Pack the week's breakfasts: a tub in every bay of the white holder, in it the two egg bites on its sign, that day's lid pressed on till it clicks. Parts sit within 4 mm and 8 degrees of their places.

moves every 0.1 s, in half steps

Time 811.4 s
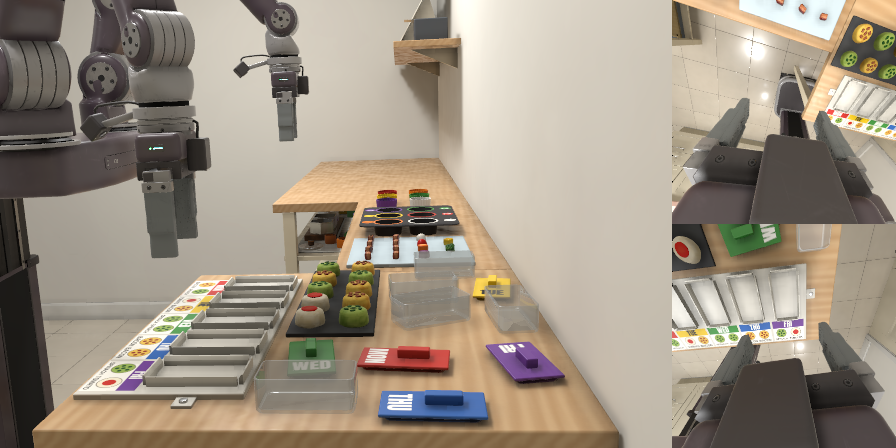C511 R453542442500600500500500400094e423428468 L475521596499600500500500400094e423418596

R499498502 L499498502
B500496499
B499486496
B497471493
B496458490
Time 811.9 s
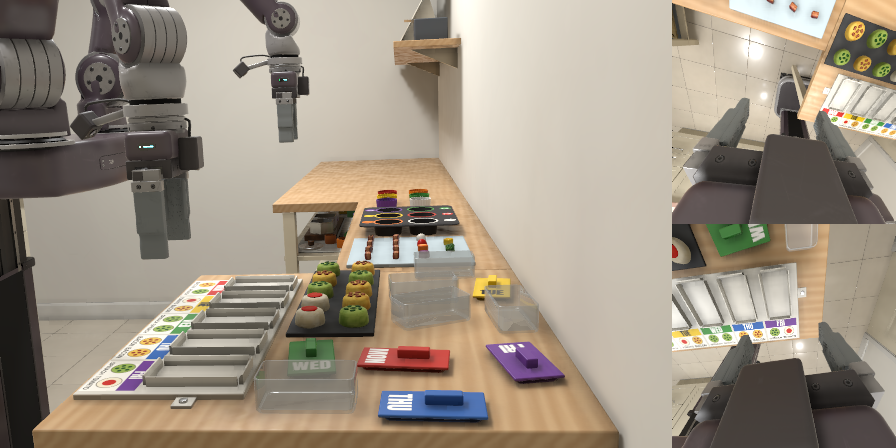C511 R451541434500600499499499400094e422428462 L475522588499600499499499400094e423418590

R495504487 B495448488
L495496489 B495442486
B494440486
B494443486
B495448487
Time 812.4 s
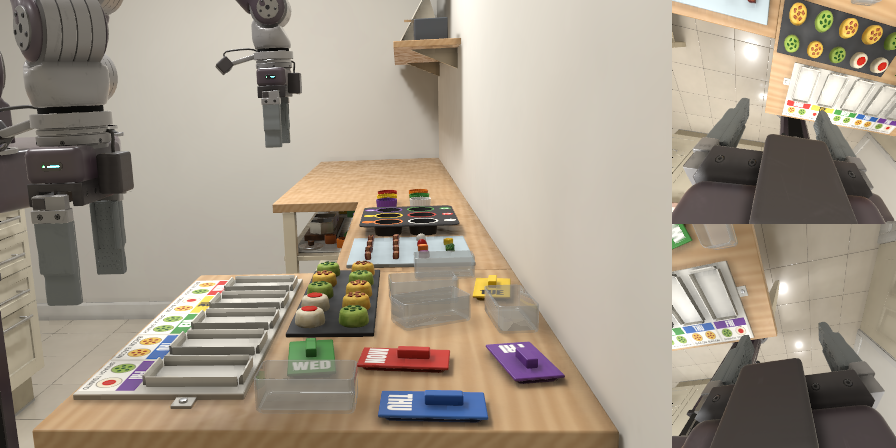C511 R441542398500600500494500400094e414428430 L473521550499600501493500400094e422418557

B497458489
B498470493
B498485496
B503495499
B513499500
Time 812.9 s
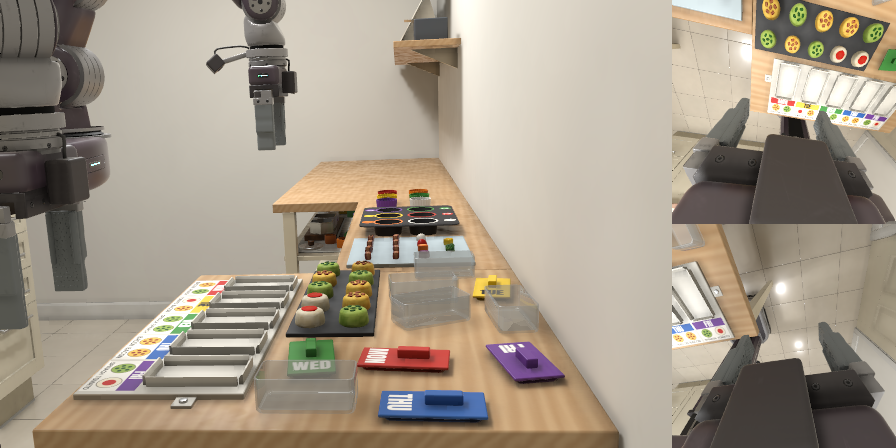C511 R438542386501600500492500400094e411427415 L473521538499600500492500400094e421418543

B526499500
B538497500
B547495500
B555494500
B559494500
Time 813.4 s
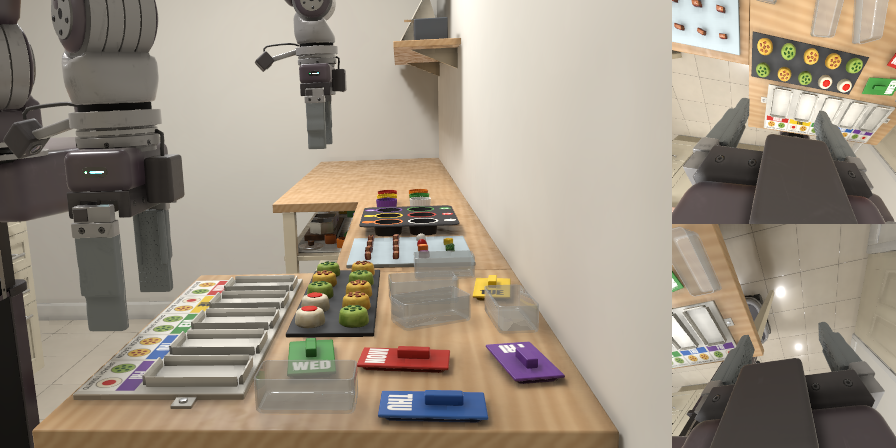C511 R462542382500600500492500400094e431428411 L496521533499600500492500400094e442418539

B561495500
B558495501
B554495501
B546495500
B536497500
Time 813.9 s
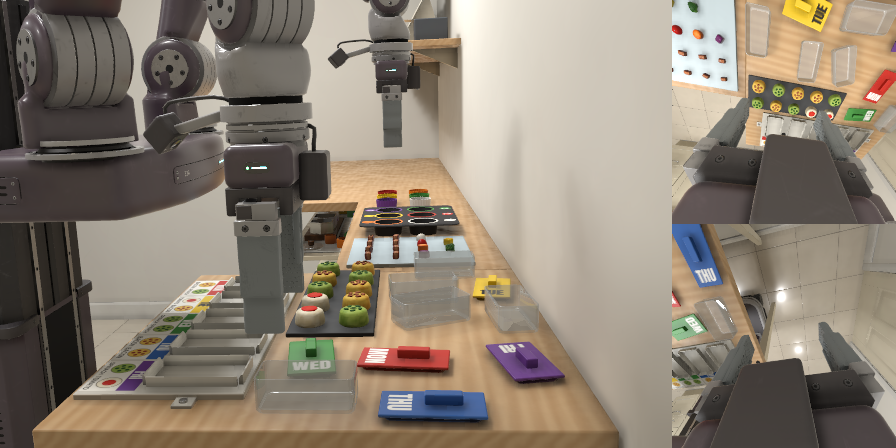C511 R491542377500600500492500400094e460428406 L525522529499600500492500400094e471418534

B524498500
B512499500
hold
hold
hold
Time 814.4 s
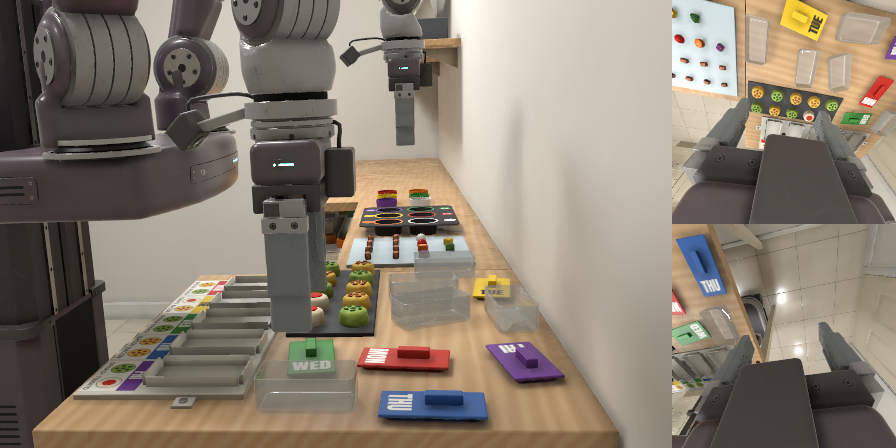C511 R494542377501600500492500400094e467427405 L528521529499600500492500400094e477417533

hold
hold
hold
hold
hold
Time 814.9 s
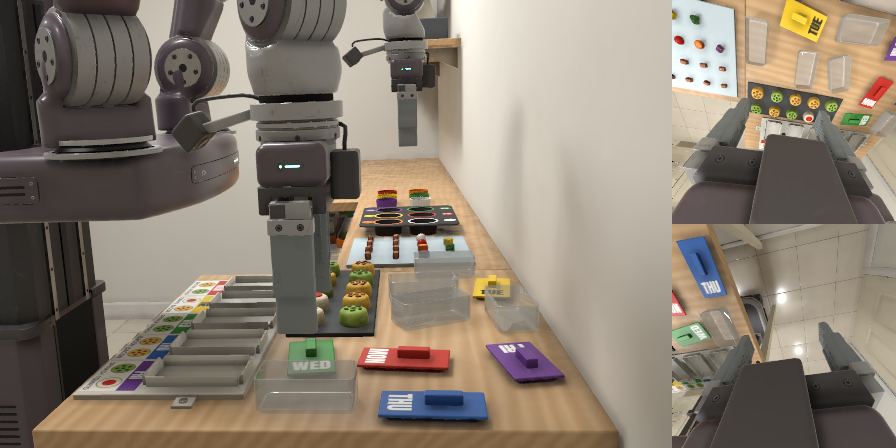C511 R495542377500600500492500400094e467428405 L529521528499600500492500400094e477418533

hold
hold
R499496502 L499496502
R499486502e500488500 L499486502e500488500
R499468502e500470500 L499470502e500470500
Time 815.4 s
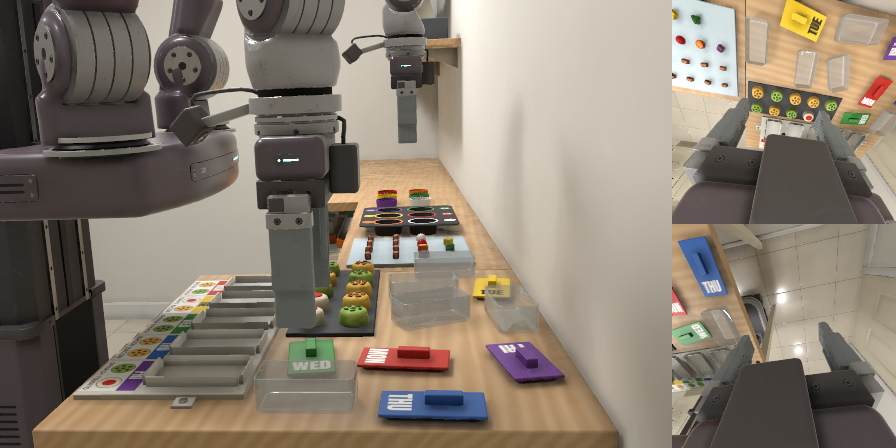C511 R495540377500600500492500400094e467427405 L529519528499600500492500400094e477417533

R497452501e499458502 L496454502e500458500
R496444502e497450505 L496444502e494454501
R498450503e499454502 L496450502e497456501
R499454502e500458500 L499456502e500458500
R500458500e501460498 L501458503e503460499
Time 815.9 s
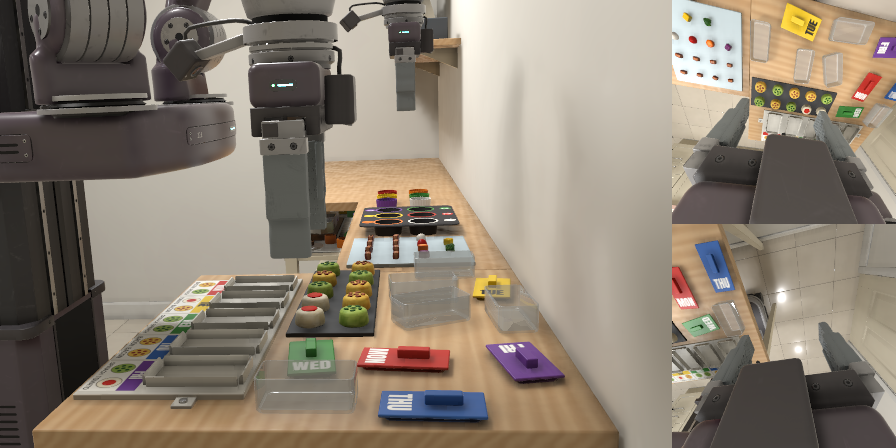C511 R494527377500600500492500400094e466415406 L529506528499600500492500400094e476405533

R499458502e500460500 L499458502e502458501
R498462503e501462498 L497462501e503460499
R496472502e506468495 L496472502e508466498
hold
R499496502
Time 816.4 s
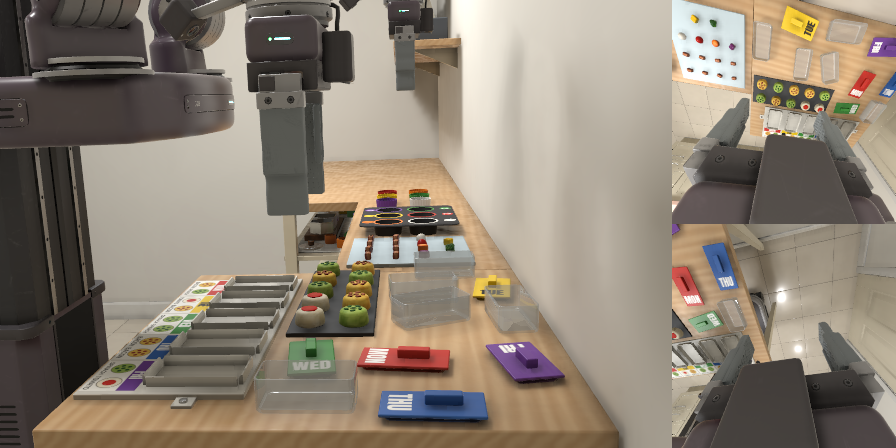C511 R494521377500600500492500400094e467406405 L529500529499600500492500400094e477396533

hold
hold
hold
L501508496498506499494
L506522487499514497500
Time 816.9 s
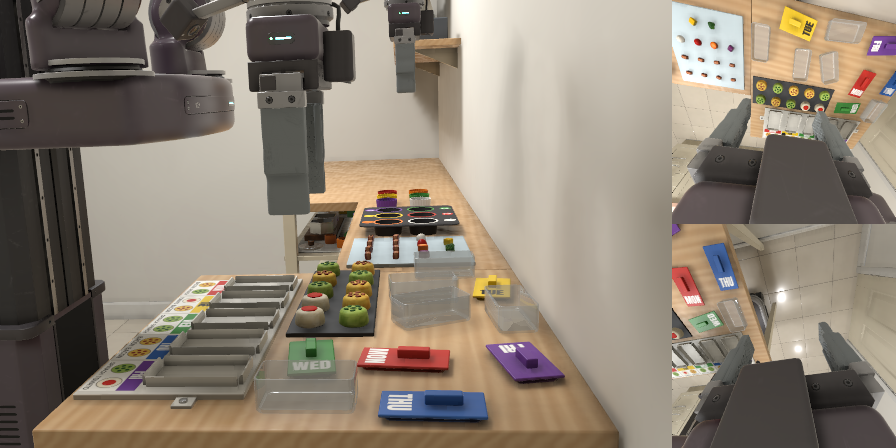C511 R494520377500600500492500400094e467406405 L529501528500600500489500401088e478397533

L517542475501526498500
L524560465500540500500
L529578457500550500500
L534586450498556499500
L533588448498558499500
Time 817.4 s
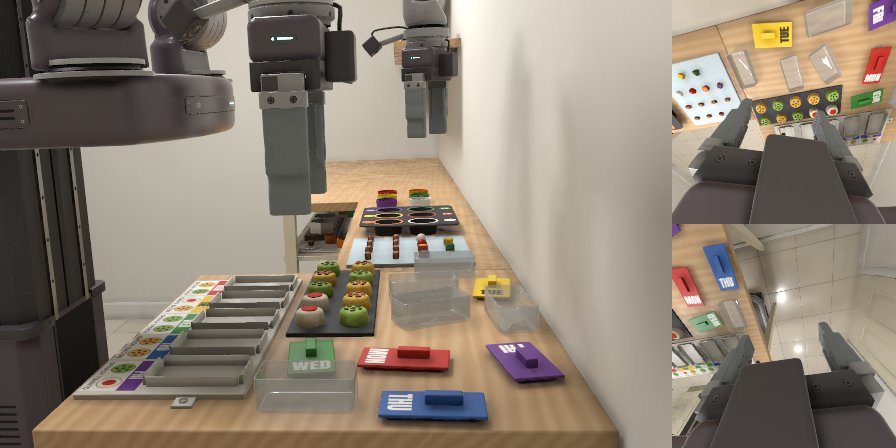C511 R495520377500600500492500400094e467406405 L537520517499600500450500413088e492408527

L532590447499558497500
R496498502 L533590448499556497500
L533588448498556499500
L533590448498558499500
L535590449499558497500
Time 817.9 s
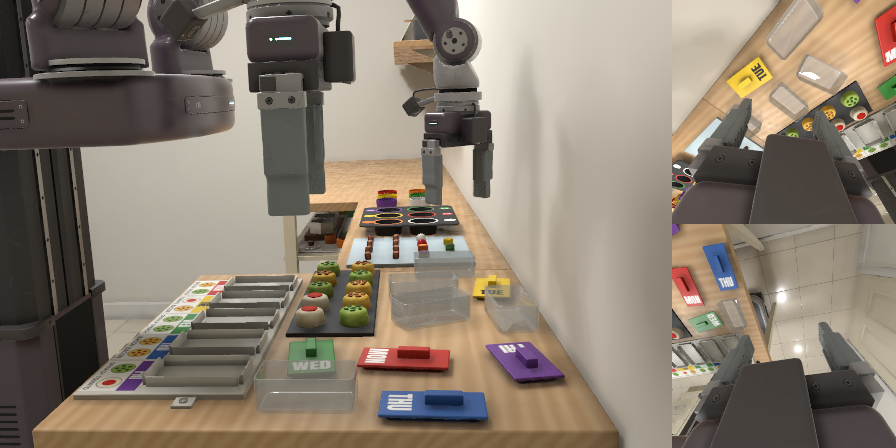C511 R494520376500600500492500400094e467406405 L546545503499600501413499450088e506429516

L535590449498558496500
L532588449497556498500
L530580453498552499500
L528570459499546497500
L519550469499534497500
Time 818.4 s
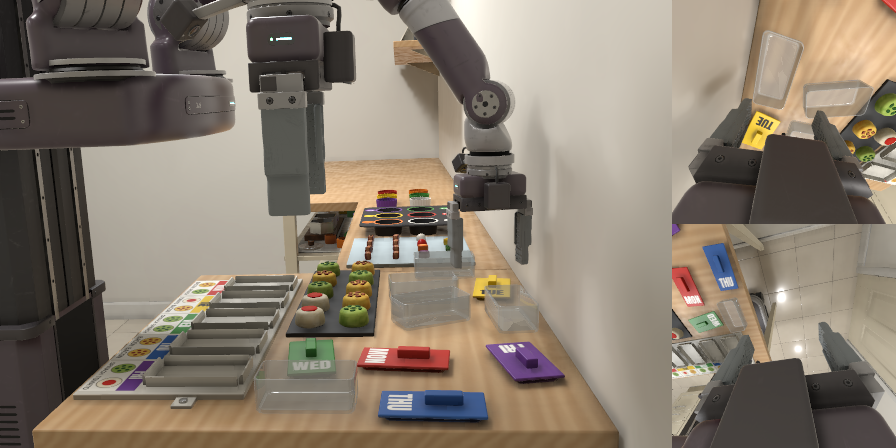C511 R495520376500600500492500400094e467406405 L555566491499600501400499494088e513454508

L510530482499522497500
L505512493
L500504500498502499500
hold
hold
hold
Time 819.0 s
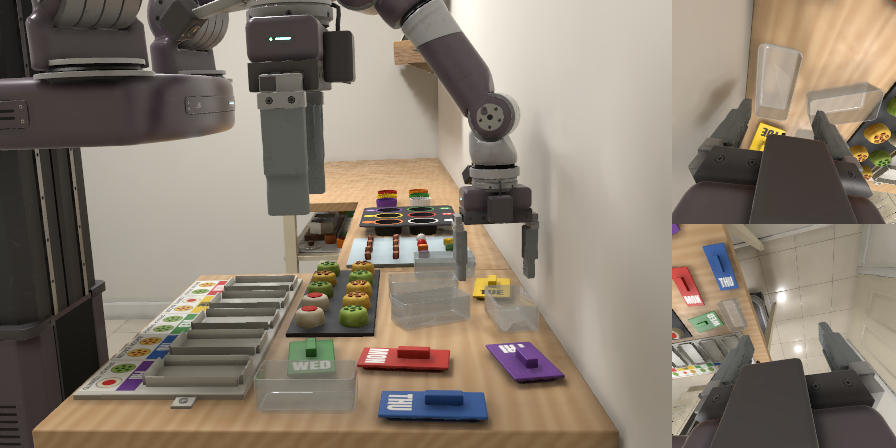C511 R494520377500600500492500400094e467406405 L556569489500600500400500501088e513459506

hold
hold
L498496503
hold
L498496503
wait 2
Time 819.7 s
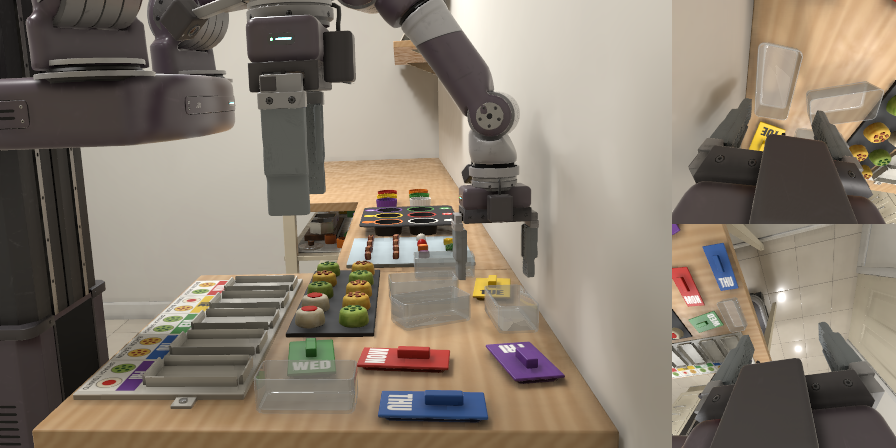C511 R494520376500600500492500400094e467406405 L556569489500600500400500501088e513459506

L502506501
L503518502
L503530502
L503538502
L502534501
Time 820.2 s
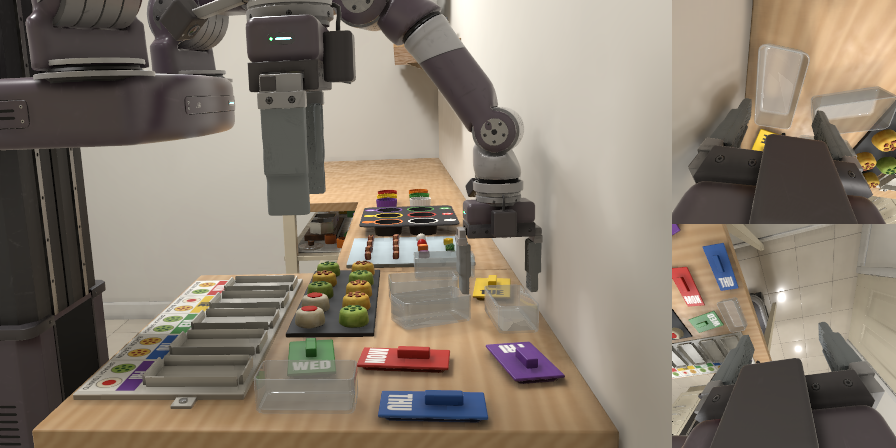C511 R494520377500600500492500400094e467406405 L557574489499600500400499501088e514465507

L499528502
L496530502499500497500
L499528502499500494465
hold
L501528503
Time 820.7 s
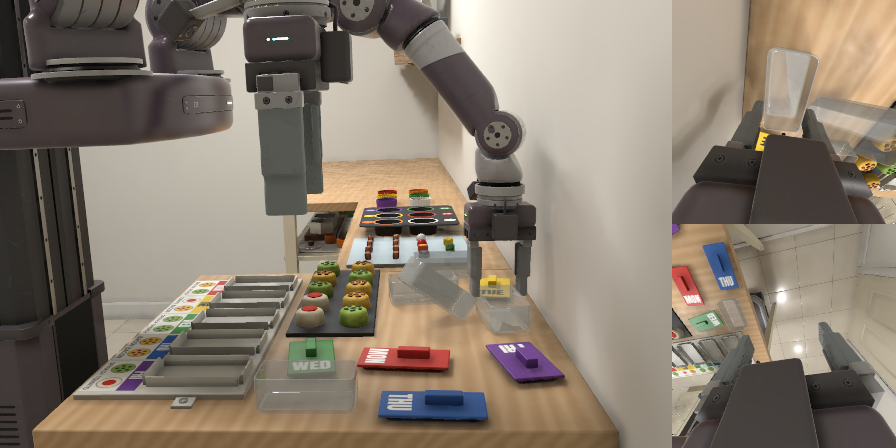C511 R494520377500600500492500400094e467406405 L557576489498600500400498501056e514468507

hold
L499510502501500496500
hold
L499508502501500498496
hold
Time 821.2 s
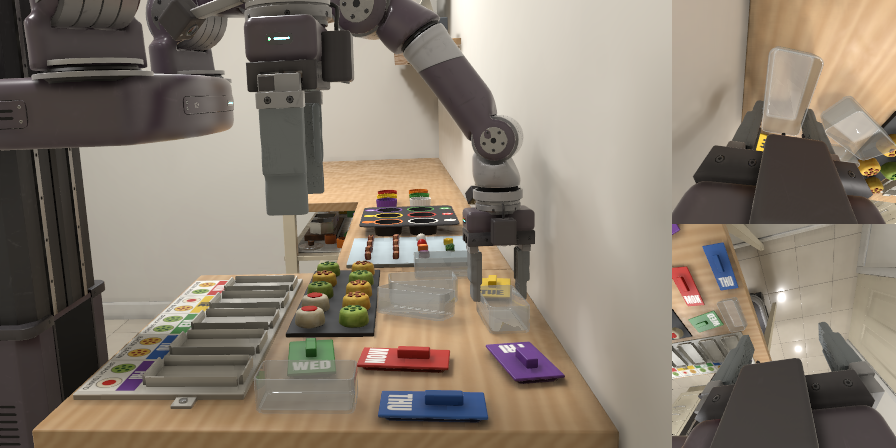C511 R494520377500600500492500400094e467406405 L557577489500600500400500501056e514469506

hold
L498508503498500499500
hold
hold
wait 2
L499494502
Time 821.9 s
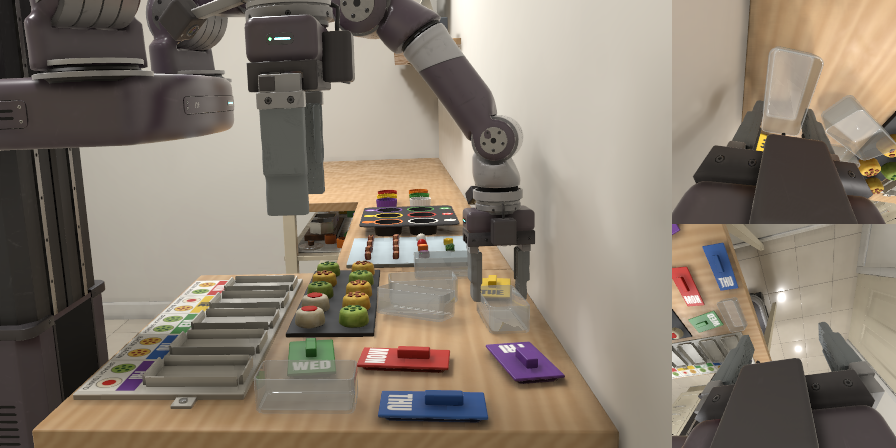C511 R494520376500600500492500400094e467406405 L557577489500600500400500501055e514468507

L498476503
L497446501
L491426499500498500500
L472432495500488500500
L447450488502476501500
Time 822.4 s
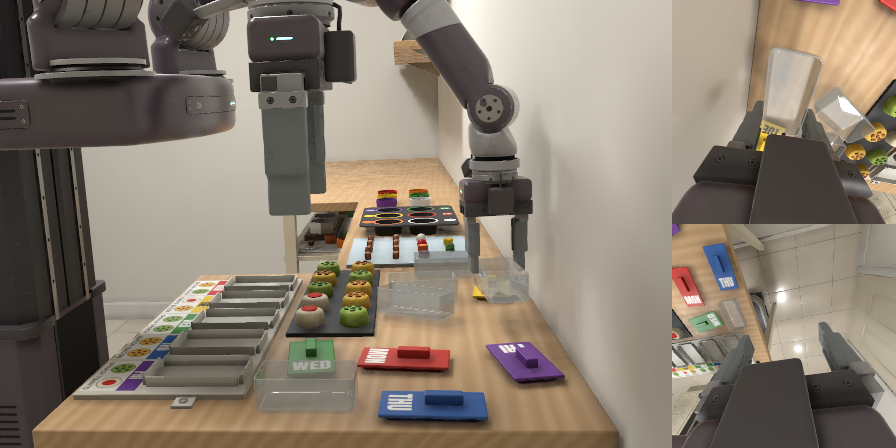C511 R494520376500600500492500400094e467406405 L555565488501600500400501498055e512454506

L421474480501462503500
L404492473499452502500
L395500472499448502500
L393502473499448502500
L391502472499446502500
